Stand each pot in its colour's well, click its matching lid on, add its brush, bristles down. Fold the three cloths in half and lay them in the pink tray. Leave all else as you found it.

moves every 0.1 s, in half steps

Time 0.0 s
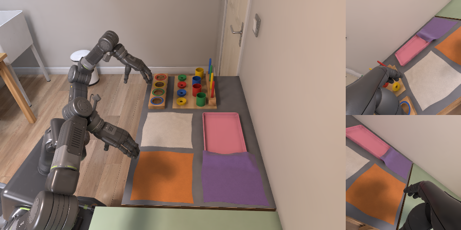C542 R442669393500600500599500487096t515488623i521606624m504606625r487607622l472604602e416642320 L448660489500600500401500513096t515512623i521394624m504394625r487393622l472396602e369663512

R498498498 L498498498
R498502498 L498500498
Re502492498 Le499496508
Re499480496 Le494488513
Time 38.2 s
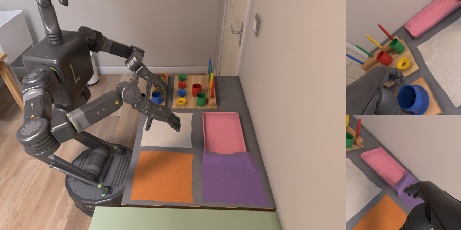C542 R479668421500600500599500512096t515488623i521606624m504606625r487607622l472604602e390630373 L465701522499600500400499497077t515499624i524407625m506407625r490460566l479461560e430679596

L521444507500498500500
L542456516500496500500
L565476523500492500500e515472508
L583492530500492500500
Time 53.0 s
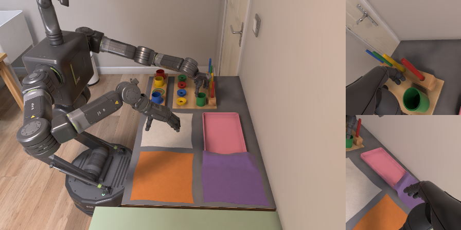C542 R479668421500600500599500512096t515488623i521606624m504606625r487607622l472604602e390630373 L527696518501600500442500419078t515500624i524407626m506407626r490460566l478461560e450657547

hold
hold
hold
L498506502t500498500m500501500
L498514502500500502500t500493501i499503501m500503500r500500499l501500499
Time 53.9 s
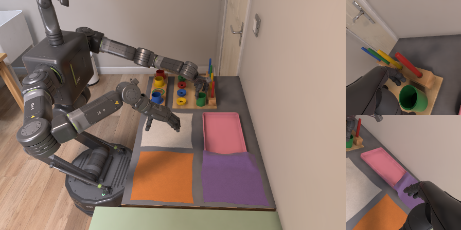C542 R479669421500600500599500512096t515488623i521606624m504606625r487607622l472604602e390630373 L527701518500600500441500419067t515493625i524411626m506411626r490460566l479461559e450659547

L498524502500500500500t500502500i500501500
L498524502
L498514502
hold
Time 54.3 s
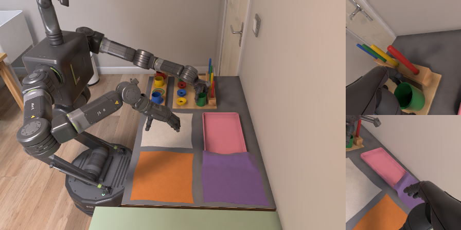C542 R479669421500600500599500512096t515488623i521606624m504606625r487607622l472604602e390630373 L527707518499600500441500419069t515495625i524411626m506411626r490460566l479461560e449661546

hold
Lt500498500i500501500m500503500
Lt500496500i500504500m500505500
Lt500496500m500505500
Lt500496500i500504500m500505500
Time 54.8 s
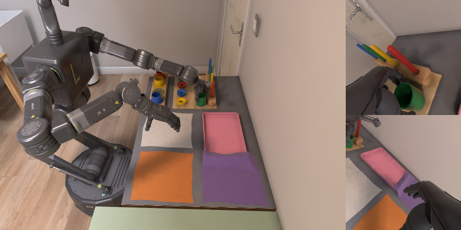C542 R479668421500600500599500512096t515488623i521606624m504606625r487607622l472604602e390630373 L527707518500600500441500419061t515492625i524414626m506416626r490460566l479461560e449661546

Lt500496500i500504500m500505500
Lt500496500i500504500m500505500
Lt499496500i500504500m500505500
Lt499496500i500505500m500506500
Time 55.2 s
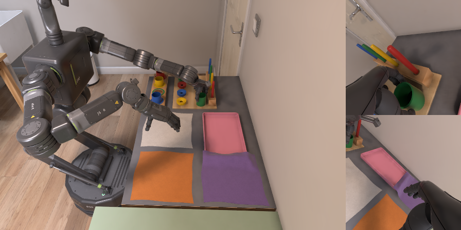C542 R479668421500600500599500512096t515488623i521606624m504606625r487607622l472604602e390630373 L527707518500600500441500419052t515488625i524419626m506422626r490460566l479461560e449661546

Lt500496500i500505500m500506500
Lt500501500i500505500m500500499
Lt500499500i500501500m500501500
Lt500490499i500504499m500505498r500500499l500500499
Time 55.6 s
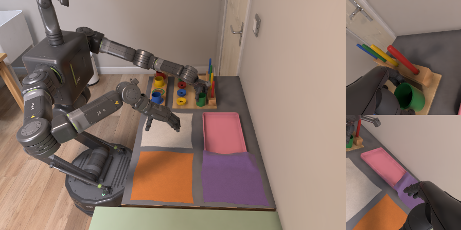C542 R479668421500600500599500512096t515488623i521606624m504606625r487607622l472604602e390630373 L527707518500600500441500419050t515488625i524422626m506424626r490460566l479461559e449661546

Lt501481498i499507499m500509498r500500497l500500497
Lt502476496i499510498m500511497
Lt502478496r500500497l501500497
Lt502477496i499512498m500512497r500500497l501500498
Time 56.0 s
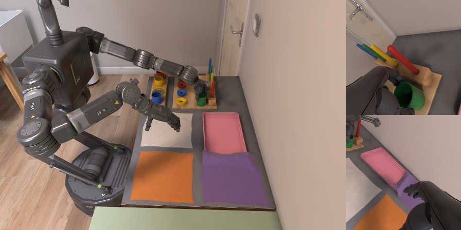C542 R479669421500600500599500512096t515488623i521606624m504606625r487607622l472604602e390630373 L527707518500600500441500419046t515485624i524423625m506425625r490460563l479461557e449661546

Lr500500497l500500498
Lt501478496r500500497l500500498
hold
L496494501r500499497l500499498
L494484501
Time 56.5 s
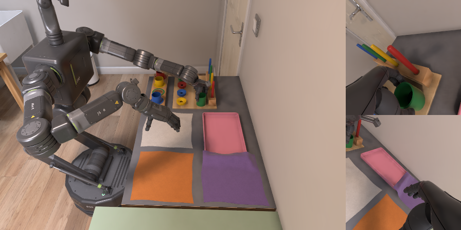C542 R479669421500600500599500512096t515488623i521606624m504606625r487607622l472604602e390630373 L527706518500600500441500419046t515485625i524423625m506425625r490460559l479460553e449661546

L492470503
L487454504r500499498l500499498
L481444507500502500500
L462444515500510500500e503502553
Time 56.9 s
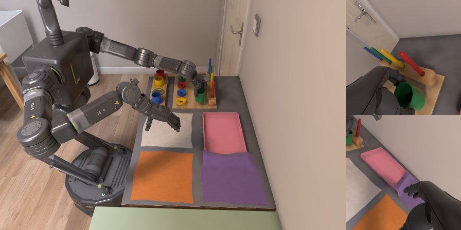C542 R479669421500600500599500512096t515488623i521606624m504606625r487607622l472604602e390630373 L525698519500600500441500420046t515485625i524423625m506425625r490458556l478459551e450660550

L440452524500518500500r499498499l500499500
L427466534500526502500
L422478538500530502500
L424488536500532502500
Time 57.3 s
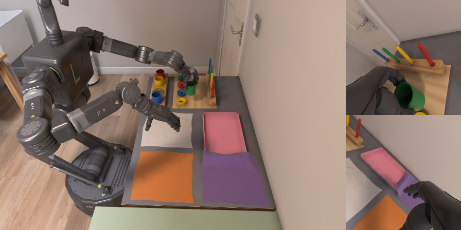C542 R479668421500600500599500512096t515488623i521606624m504606625r487607622l472604602e390630373 L513691523500600500430500429046t515485625i524423625m506425625r490457556l478458551e447666568

L431496531500534502500
L435502529500534502500e473518577
L437502532500534502500
L437502532500534502500
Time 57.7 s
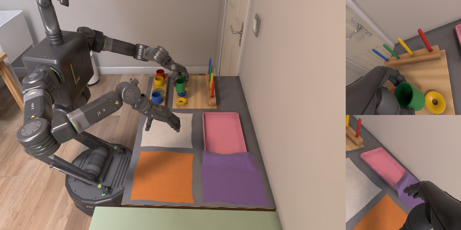C542 R479669421500600500599500512096t515488623i521606624m504606625r487607622l472604602e390630373 L497690531500600500413500451046t515485625i524423625m506425625r490457556l478458551e441670584

L437500532500534502500
L437500532500534500500
L437500530500534500500
L437502530500534502500
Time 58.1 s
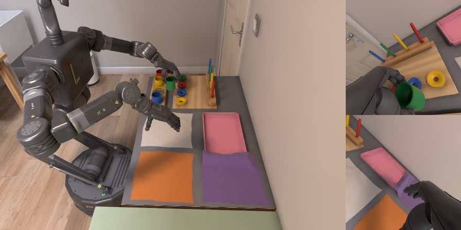C542 R479668421500600500599500512096t515488623i521606624m504606625r487607622l472604602e390630373 L483691537500600501403500475046t515485625i524423625m506425625r490457556l478458551e433672599

L437502530500532502500
L442508524500526502500e455488560
L447518519500520500500
L458526512500512500500
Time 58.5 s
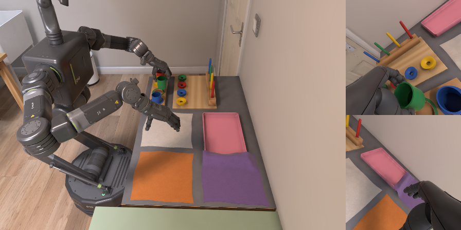C542 R479668421500600500599500512096t515488623i521606624m504606625r487607622l472604602e390630373 L471693542500600501400500494046t515485625i524423625m506425625r490457556l478458551e423670612

L469530506
L479524503
L486516502
L492506501
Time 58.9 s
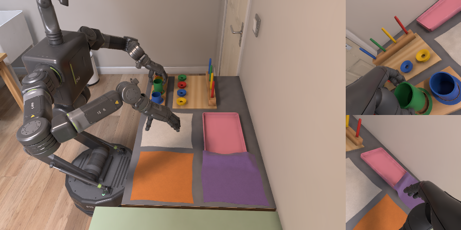C542 R479668421500600500599500512096t515488623i521606624m504606625r487607622l472604602e390630373 L466699543500600501400500496046t515485625i524423625m506425625r490457556l478458551e419672615

hold
hold
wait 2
L500498500
L500498498
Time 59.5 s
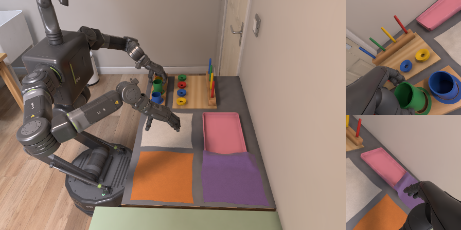C542 R479668421500600500599500512096t515488623i521606624m504606625r487607622l472604602e390630373 L466699543500600501400500496046t515485625i524423625m506425625r490457556l478458551e419672615

hold
hold
hold
L495504503
L495512503
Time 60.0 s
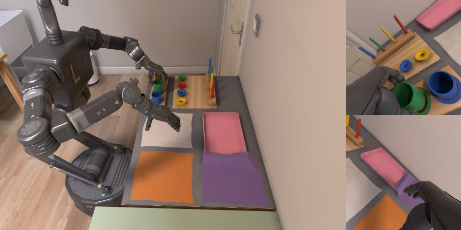C542 R479668421500600500599500512096t515488623i521606624m504606625r487607622l472604602e390630373 L466699543500600501400500496046t515485625i524423625m506425625r490457556l478458551e419672615

L495518503
L498522502
L498524502
L498522502
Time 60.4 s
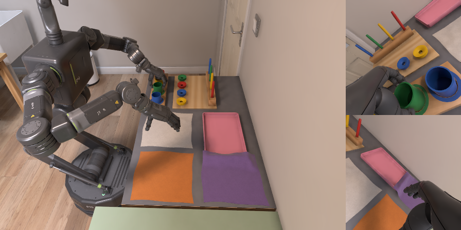C542 R479668421500600500599500512096t515488623i521606624m504606625r487607622l472604602e390630373 L466705543500600501400500496046t515485625i524423625m506425625r490457556l478458551e417673615

L498516500
L498510500
hold
hold
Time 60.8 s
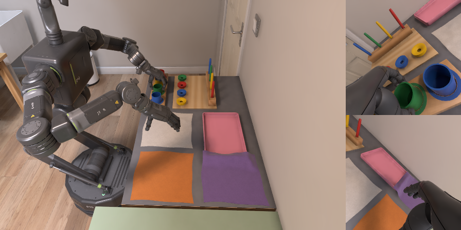C542 R479668421500600500599500512096t515488623i521606624m504606625r487607622l472604602e390630373 L466707543500600501400500496046t515485625i524423625m506425625r490457556l478458551e415674615

hold
L500500500t500488499i499506500m500506499
Lt500499500i500501500m500501500
Lt500501500i500499500m500499500
L498500502t500501500i500498500m500498500
Lt500501500i500498500m500498500
Lt500502500i500497500m500497500
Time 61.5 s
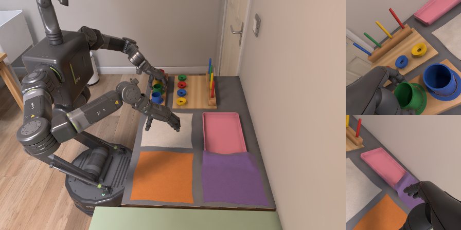C542 R479668421500600500599500512096t515488623i521606624m504606625r487607622l472604602e390630373 L466707543500600501400500496051t515488625i524421626m506423626r490457556l478458551e415674615

Lt500507500i500492500m500490500r500502504l501502502
Lt500512500i500487500m500486500r500501503l500501503
Lt500510500m500488500r500502507l501502505
Ll500501504
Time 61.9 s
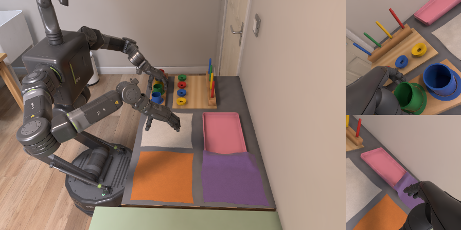C542 R479668421500600500599500512096t515488623i521606624m504606625r487607622l472604602e390630373 L466707543500600501400500496074t515498625i524408626m506410626r490459560l478459554e415674616

Lt500501500i499499500r500500504
Lr500500502l500500502
Lr500500502
Ll501500502
hold
Lr500500501
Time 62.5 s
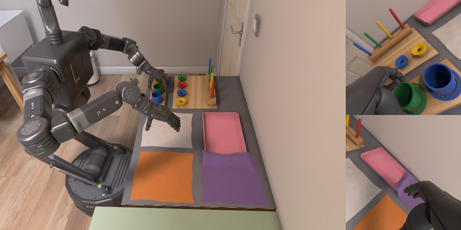C542 R479668421500600500599500512096t515488623i521606624m504606625r487607622l472604602e390630373 L466707543500600501400500496077t515499625i523407626m506408626r490459565l479460559e415674616

Ll500501501
L498490500
L498478500
L500462500
L500446500
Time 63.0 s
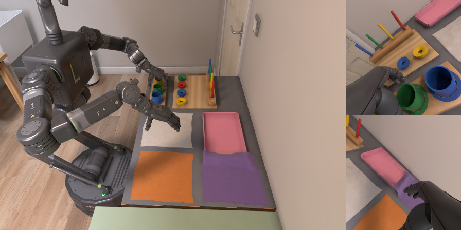C542 R479668421500600500599500512096t515488623i521606624m504606625r487607622l472604602e390630373 L466704543500600501400500496077t515499625i523407626m506408626r490459566l478461560e417673615

L514446500
L542460500
L569478498
L585492496e532490476
